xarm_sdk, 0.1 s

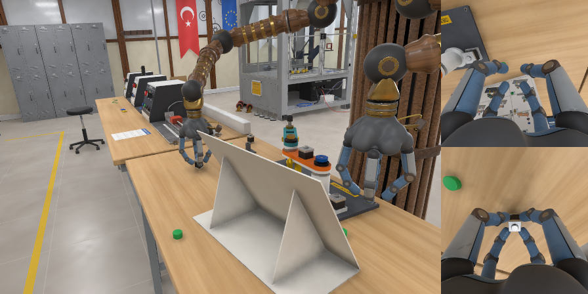R 689 -141 42, 0 0 -100, 100 -6 0, 35, tips 0 -27 179, 28 0 179, 0 28 179, -27 0 178. L 403 483 148, 0 0 -100, -69 73 0, 43, tips 0 31 179, 32 0 179, 0 -31 179, -31 0 179. Base. Camera 890 993 491, -24 -91 -33, -96 27 -6
right.set_servo_cartesian([689.5, -140.7, 42.3, 180.0, 0.2, 86.8])
right.set_gripper_position(154)
right.move_thumb(0.0, -27.3, 178.6)
right.move_index(28.2, 0.0, 178.8)
right.move_middle(0.0, 27.8, 179.2)
right.move_ring(-27.2, -0.2, 178.5)
left.set_servo_cartesian([403.4, 483.0, 147.6, 179.9, -0.1, -136.7])
left.set_gripper_position(188)
left.move_thumb(0.0, 31.4, 178.9)
left.move_index(31.5, 0.1, 178.8)
left.move_middle(-0.4, -31.4, 178.6)
left.move_ring(-31.2, -0.1, 178.9)
base.move(0.0, 0.0, 0.0)

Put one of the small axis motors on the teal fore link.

right.set_servo_cartesian([685.7, -138.3, 61.5, 180.0, 0.3, 87.3])
right.set_gripper_position(89)
right.move_thumb(0.0, -23.6, 176.9)
right.move_index(22.8, 0.0, 176.5)
right.move_middle(0.1, 21.2, 176.7)
right.move_ring(-22.0, -0.2, 176.0)
left.set_servo_cartesian([403.3, 483.0, 147.7, 179.9, -0.1, -136.7])
left.set_gripper_position(190)
left.move_thumb(0.0, 31.0, 178.7)
left.move_index(31.6, 0.1, 179.4)
left.move_middle(-0.4, -31.8, 178.7)
left.move_ring(-31.4, -0.1, 179.5)
base.move(-0.1, 0.1, 0.0)
